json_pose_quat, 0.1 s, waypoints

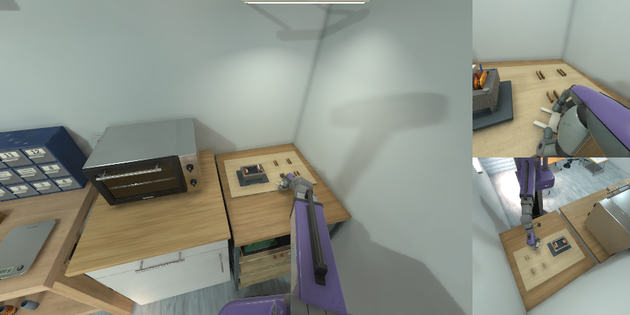R 673 -146 11, 29 41 -87, 81 -58 0, 16, tips 17 23 104, 17 72 106, 7 36 87, -8 31 78, -18 32 70. Base. Camera 40 163 787, 75 -6 -66, -8 -100 0
{"arm": {"position": [0.673, -0.146, 0.011], "rotation": [0.119, -0.860, -0.441, -0.230], "gripper": 0.016, "thumb": [0.017, 0.023, 0.104], "index": [0.017, 0.072, 0.106], "middle": [0.007, 0.036, 0.087], "ring": [-0.008, 0.031, 0.078], "little": [-0.018, 0.032, 0.070]}, "base": [0.000, 0.000, 0.000]}

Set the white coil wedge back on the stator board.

{"arm": {"gripper": 0.011, "thumb": [0.017, 0.026, 0.104], "index": [0.017, 0.068, 0.105], "ring": [-0.008, 0.031, 0.077]}, "base": [0.001, 0.000, 0.000]}
